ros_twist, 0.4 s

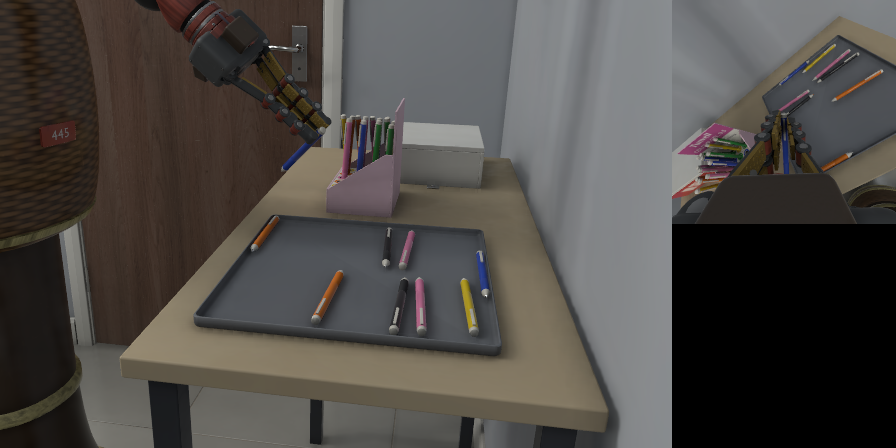R 521 136 174, 71 20 -67, -17 -88 -44, 9. Base. Camera 893 -656 347, -36 87 -34, 92 39 2

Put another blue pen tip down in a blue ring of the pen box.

twist: {linear: {x: -0.025, y: 0.142, z: 0.050}, angular: {x: -0.13, y: -0.77, z: 0.62}}
gripper: {position: 0.000}
cmd_vel: {linear: {x: 0.000, y: 0.000}, angular: {z: 0.000}}
